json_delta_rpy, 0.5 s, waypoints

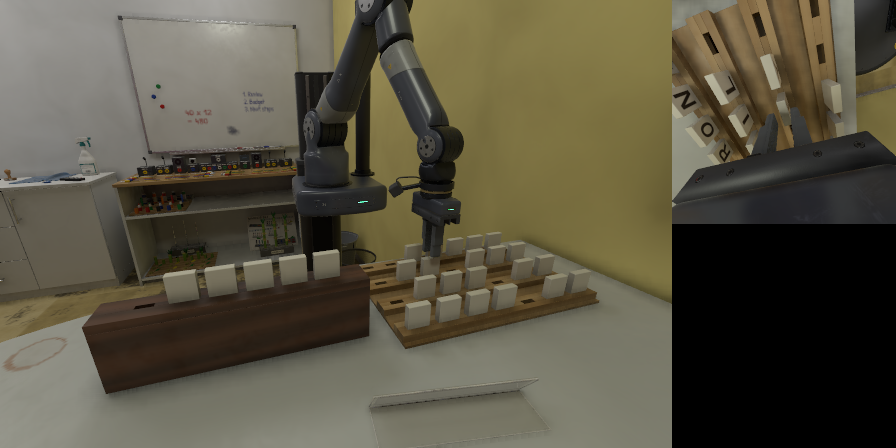R 455 167 86, 0 0 -100, -100 -9 0, 21. Base. Camera 1018 -149 359, -93 17 -32, 19 98 -3

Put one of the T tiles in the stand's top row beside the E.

{"arm": {"position": {"x": 0.1, "y": -0.7, "z": -34.2}}}
